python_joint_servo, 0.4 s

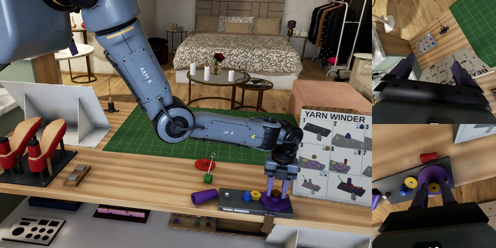R joints 14 15 45 60 -2 -80 125, 379 -609 61, 0 0 -100, 16 -99 0, 34. L joints 14 22 -9 121 20 -104 144, 533 335 411, 51 24 -82, -34 -83 -45, 94. Torso joints 628. Base. Camera -445 -650 661, 83 36 -43, 41 -91 2
right.servo_j([0.243, 0.258, 0.789, 1.042, -0.029, -1.395, 2.189])
right.gripper.move(0.034)
left.servo_j([0.248, 0.388, -0.164, 2.113, 0.355, -1.808, 2.518])
left.gripper.move(0.094)
torso.move(0.628)
base.move(0.000, 0.000, 0.000)

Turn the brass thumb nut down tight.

right.servo_j([0.225, 0.285, 0.783, 1.032, -0.205, -1.389, 1.967])
left.servo_j([0.248, 0.388, -0.165, 2.113, 0.354, -1.809, 2.519])
